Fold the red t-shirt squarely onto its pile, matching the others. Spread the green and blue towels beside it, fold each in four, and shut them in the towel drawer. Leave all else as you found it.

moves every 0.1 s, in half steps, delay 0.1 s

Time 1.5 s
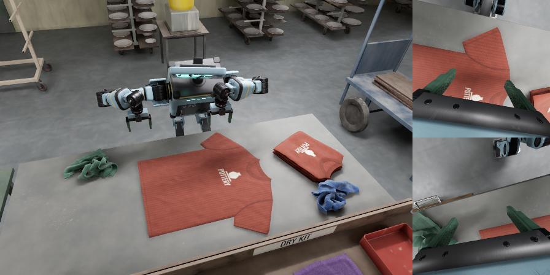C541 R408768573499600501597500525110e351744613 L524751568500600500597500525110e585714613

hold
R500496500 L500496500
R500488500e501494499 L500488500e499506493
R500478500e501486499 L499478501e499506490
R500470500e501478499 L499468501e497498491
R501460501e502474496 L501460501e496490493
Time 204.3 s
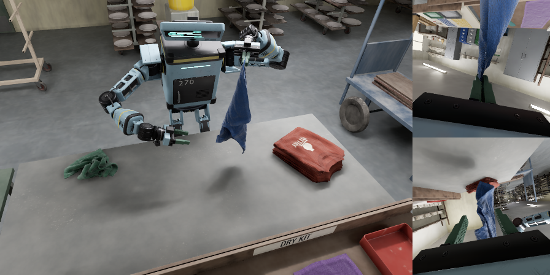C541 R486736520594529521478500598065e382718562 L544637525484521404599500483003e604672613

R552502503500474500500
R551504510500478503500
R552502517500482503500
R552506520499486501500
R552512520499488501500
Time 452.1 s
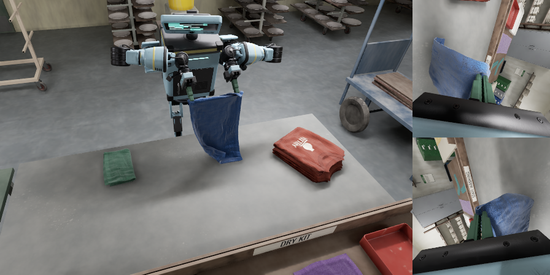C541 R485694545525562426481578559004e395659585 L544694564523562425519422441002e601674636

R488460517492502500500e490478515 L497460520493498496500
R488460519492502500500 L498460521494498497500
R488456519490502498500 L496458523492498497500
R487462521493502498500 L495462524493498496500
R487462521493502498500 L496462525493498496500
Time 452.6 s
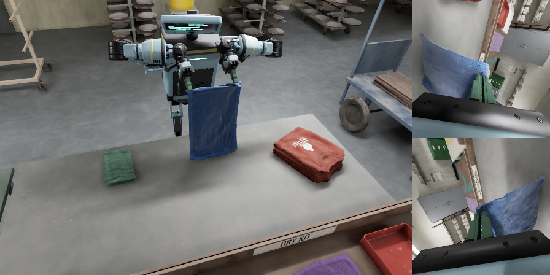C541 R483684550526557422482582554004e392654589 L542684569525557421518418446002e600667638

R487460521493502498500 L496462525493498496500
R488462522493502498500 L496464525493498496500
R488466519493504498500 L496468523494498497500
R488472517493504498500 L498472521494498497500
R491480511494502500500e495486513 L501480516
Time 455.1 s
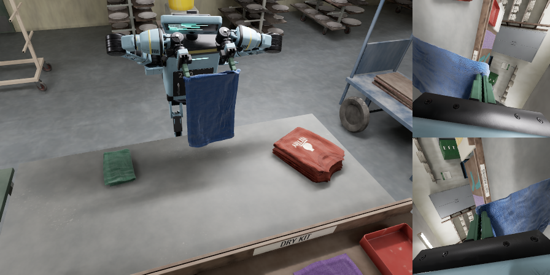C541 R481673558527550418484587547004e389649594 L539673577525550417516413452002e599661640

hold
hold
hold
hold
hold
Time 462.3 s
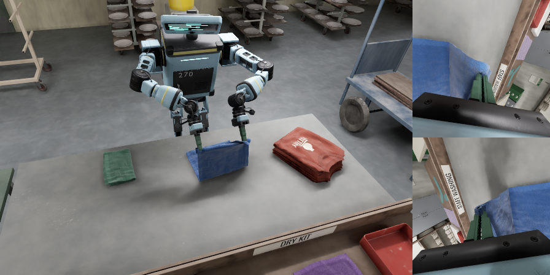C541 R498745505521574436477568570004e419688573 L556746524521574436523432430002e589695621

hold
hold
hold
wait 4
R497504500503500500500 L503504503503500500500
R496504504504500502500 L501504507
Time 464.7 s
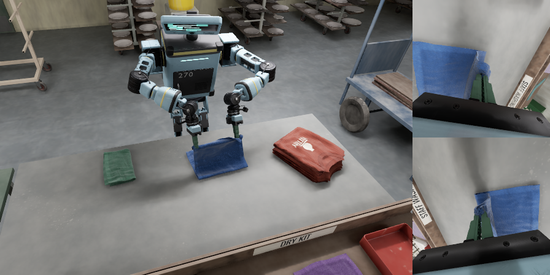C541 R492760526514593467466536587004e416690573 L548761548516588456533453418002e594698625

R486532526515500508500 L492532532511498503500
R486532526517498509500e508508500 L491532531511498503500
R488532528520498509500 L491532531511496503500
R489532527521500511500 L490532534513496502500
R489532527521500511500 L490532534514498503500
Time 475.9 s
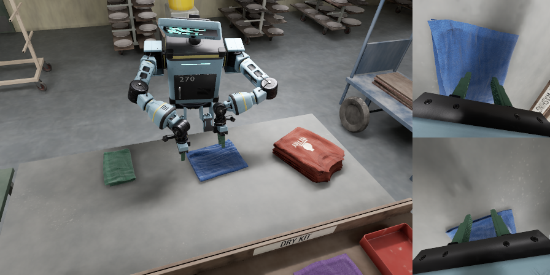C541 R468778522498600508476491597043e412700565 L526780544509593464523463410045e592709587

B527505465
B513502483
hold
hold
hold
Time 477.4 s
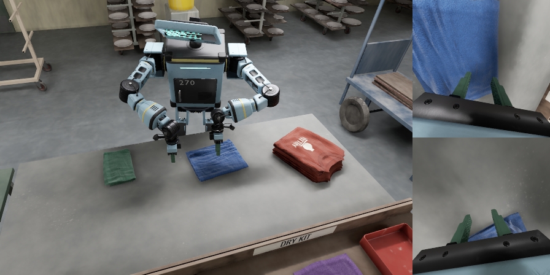C541 R462773525499600506501494600046e403697564 L525776533503595470497470405045e593705575

R516478540497530500500 L525482485514534495500
R521478540497530500503e491476503 L525484485513534493500
R527480540497530500500e499476501 L520484486514534492500
R527482540497530500500e503480500 L517484486516534493500
R531486539497530500500 L516486485514534495500
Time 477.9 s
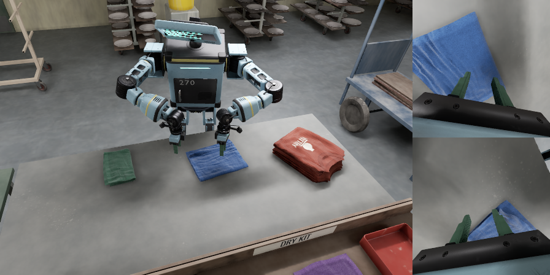C541 R468768535500600503526497596049e401691565 L530772529501598481468483407048e595700576

R533488538497530500500 L515488486513534493500
R537490537497532500500 L510488485513534493500
R539492535499532499503 L508488485511532495503
R541494535500534500500 L506490483510532496500
R547494538500536500500e537490493 L502490482507532499500
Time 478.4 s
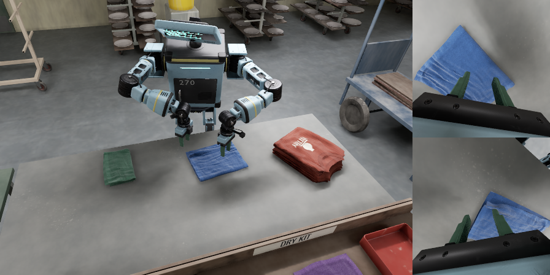C541 R478766545500600500554500584052e407689563 L533769525502600492440495420051e593698574

R555496538500536500500e544490491 L502490482506532500500
R558496539501536499500e550496492 L501492483504532499500e489492494
R563498537501536499500e554500493 L496494481504532499500e485492492
R565496537501536499500e560498496 L493492481503530500503
R568500537501534499503 L493494484504528502500
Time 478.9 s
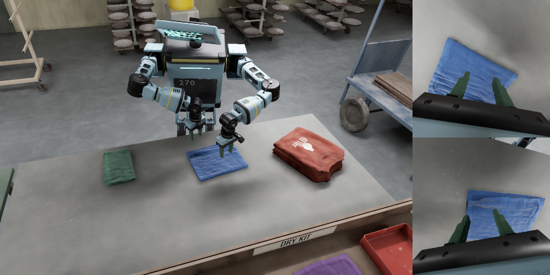C541 R494765555500600500579500561052e421688562 L532767520500600497419498442054e589697572

R567498533500532500500 L493494484506528500500
R561500530500528500500 L492498486504524499500
R553498524501524499500 L492498488503520500500
R535500517501516499500 L493498493500514500500
R522500509500510500500 L495498494500508500500
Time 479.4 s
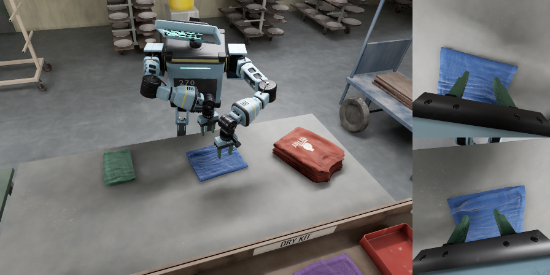C541 R510765562500600500592500539055e435689562 L530766517500600500408500460054e585697570

R510500505 L497500497
hold
hold
hold
R500502500 L500504500
R501508499 L500508500
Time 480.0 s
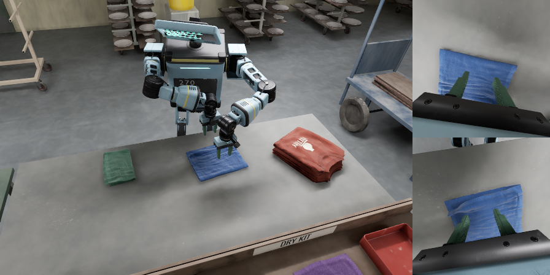C541 R510765562500600500592500539055e437689562 L530766516500600500408500461054e584697570

R500516497e503502500 L500516500
R499524499 L500522500
R499532499 L499532501
R499540499 L499540501
R500546497500498500500 L499546501
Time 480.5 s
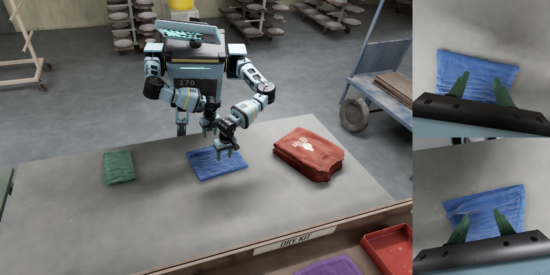C541 R510771562500600500592500539055e438693562 L530772517500600500408500461054e584701570

R500548497 L499548501
R500550497 L500550503e490520498
R500552500 L501550501e490518498
R500550500 L500550500
R500550500 L499552501
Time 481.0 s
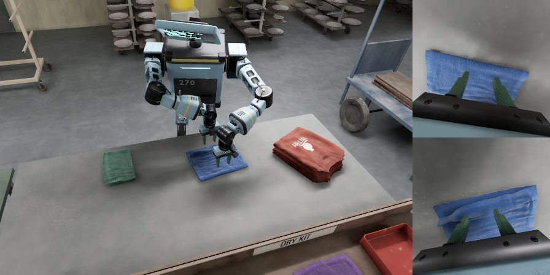C541 R510784561500600500592500539055e440702563 L530785517500600500408500461054e581708569

R501544499e508522503 L500546500
R500542500e508518503 L500542500
R499534501 L500534500
R499526501 L500526500
R500518500 L500518500
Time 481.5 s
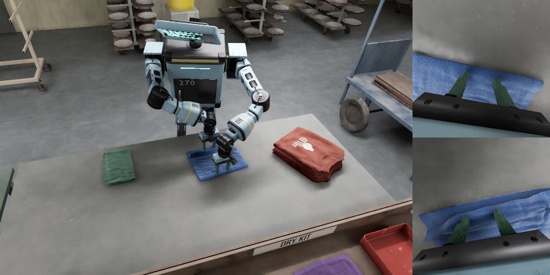C541 R510796561500600500592500539055e442708564 L530798517500600500408500461054e579714570

R500512500 L500512500
R500506500
hold
hold
R500504500500498500496 L500506500500498500497
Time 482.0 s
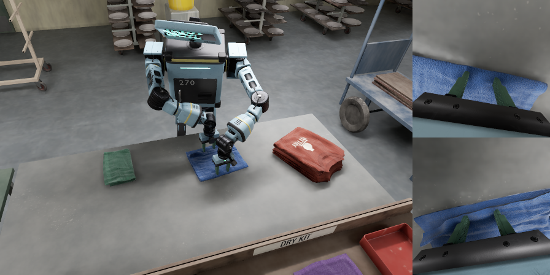C541 R510797561500600500592500539054e442708564 L529798517500600500408500461054e578714570

hold
hold
hold
R500504500501500499490 L501506501501500499490
R500504500501500499490 L501506501501500499490
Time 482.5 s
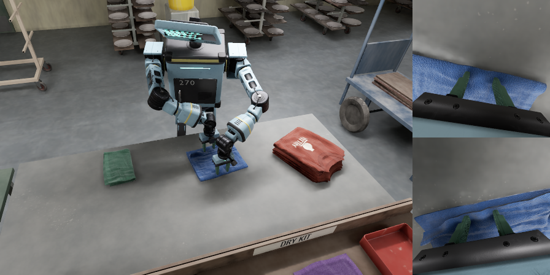C541 R510797561500600500592500540041e442708564 L529798517500600500408500460041e578714570

hold
hold
R500504500500500500493 L501506501501500501493
hold
hold
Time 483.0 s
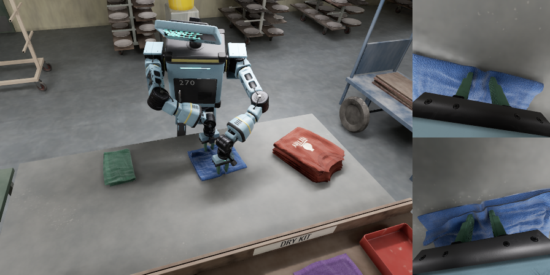C541 R510797561500600500592500540034e442708564 L529798517500600500408500460034e578714570

hold
R499504499501500501492 L501506501500500500491
hold
R500504500500500500500
hold
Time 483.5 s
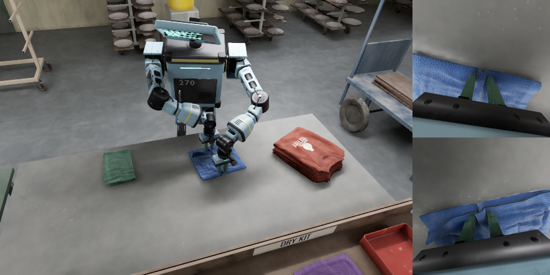C541 R510797561500600500592500540027e442708564 L529798517500600500408499460026e579714570

R500504500500500500492 L500506500501500499493
hold
hold
hold
R500504500500500500491 L501506501500500500490
R500504500500500500491 L501506501500500500490
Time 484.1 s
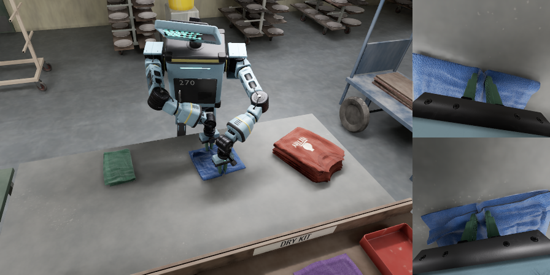C541 R511797561500600500592500540014e442708564 L529798517500600500408500460013e578714570

L501506499500500500494
hold
R499504499500500500494
hold
hold
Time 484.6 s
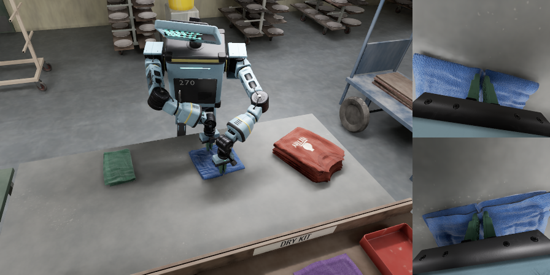C541 R511797561500600499592500540009e442708564 L529798517500600500408500461009e578714570

hold
R497504500501500501495
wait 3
R499500499 L500502500
R499494499 L500496500
R497482500 L500484500
R497470500 L500472500
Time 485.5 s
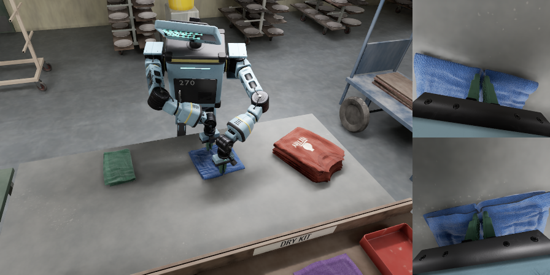C541 R510795561500600500592500540009e441707563 L529797517500600500408500460008e579714570

R500462500 L500462500
R500458500 L500458500e508472500
R500456500501502499500 L501456499e508470500
R499458501 L503456500e508474500
R500458500 L500458503e510478499
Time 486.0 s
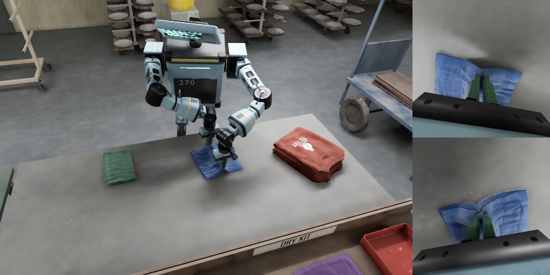C541 R510784561500600500592500540009e439700562 L530785517500600500408500460008e581707570

R500456500 L500456500e508478500
R500456500 L500458500501498501500e506478500
R499456499500498500500 L500456500
R497460500500496500500 L501458501500498500500
R497458497 L500458500500496500500
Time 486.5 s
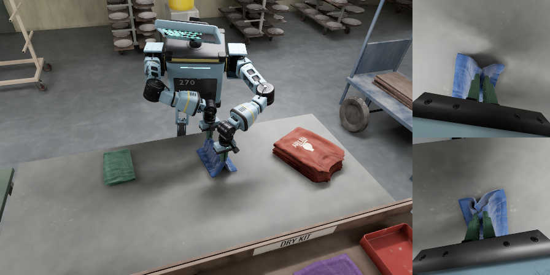C541 R510770561500600500591500541009e437693562 L530772517500600500409500459008e584700570

R497456497500498500500e494468500 L500456500
R494456500501496501500 L501458501501498499500
R493458498501494501500 L501460501501496499500
R490462495500492500500 L501460499500492500500
R487474493500486500500 L501474499500484500500
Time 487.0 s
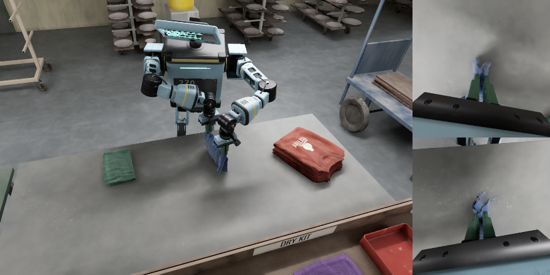C541 R508760561500600500589500545009e434686562 L530761517500600500411500455008e585695570

R483486488500478500500 L500486500500476500500
R479492481500474500500 L500492500500472500500
R474492475500474500500 L500492497500472500500e500488500
R470492471499474501500 L500492497500474500500
R468494469499476501500 L499494499500476500500
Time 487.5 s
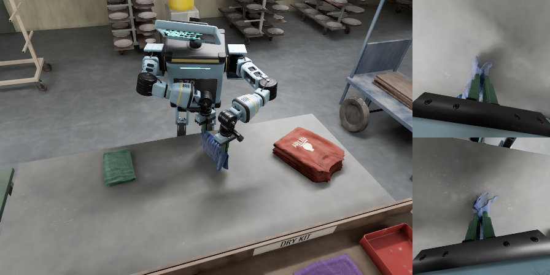C541 R501757555500600500575500566008e427685562 L530758517500600500425500433008e585693570

R470494468500478500500 L499494499500478500500
R470498468500478500500 L499496499500480500500
R468498469500478500500 L499496499500480500500
R470498468499480501500e476494504 L499496499500478500500
R470496465499480501500 L499498499500478500500
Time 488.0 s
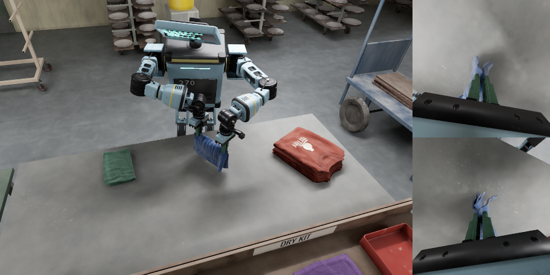C541 R493756546500600500560500580008e420686562 L529757516500600500440500420008e585692570

R471496467500480500500 L499498499500480500500
R470500468500478500500 L499502499500480500500
R471498467500478500500 L497498497500478500500
R473498465500478500500 L497498497500476500500
R474500464499476501500 L497500500500476500500
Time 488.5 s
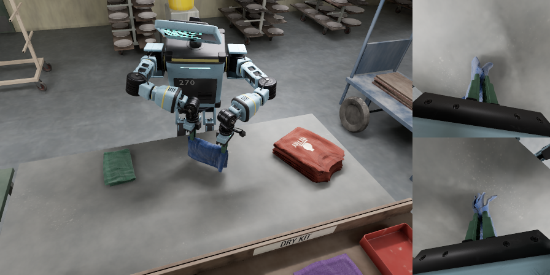C541 R485755536500600500543500590008e415687562 L529757516500600500458500409008e584692570

R476502462499474501500 L496500498500476500500
R476502462500474500500 L493500498500476500500
R476502462500476500500 L493500498500476500500
R476500462499476501500 L490500498500476500500
R477500461499476501500 L489502500500476500500e490494495
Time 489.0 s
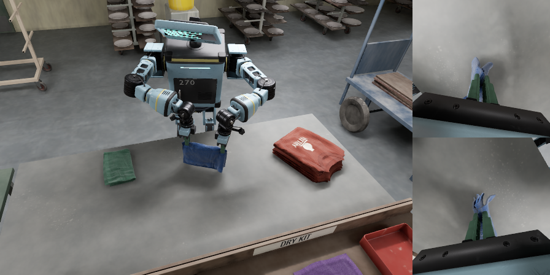C541 R479755527500600500523500597008e412689563 L527757515500600500477500403008e582693569

R479502460500476500500e500502500 L487502498500476500500
R480504461500476500500e503502500 L486502497500476500500
R481502460497476500500 L484502498500476500500
R481506460499476501500 L483504499500476500500
R484504460499476501500 L482504498500476500500
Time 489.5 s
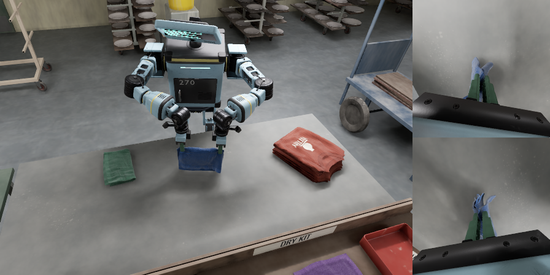C541 R474756516500600500501500600008e413690562 L523757515500600500499500400008e579692568

R484504460500476500500 L482504498500476500500
R483504458500476500500 L480504499500476500500
R484506460499476501500 L479504498499478501500
R487506460499476501500 L479506498500478500500
R488506461499480501500 L482506498500478500500
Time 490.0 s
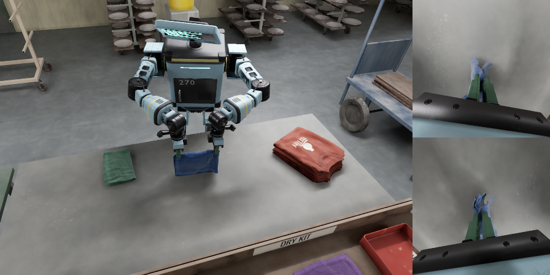C541 R470757505500600500479500598008e418694562 L517759515500600500521500402008e574693566

R491504467499482501500 L483504499500482500500
R494504479500486500500 L487504501500488500500
R496502487500492500500 L492502500500492500500
R497500494
hold
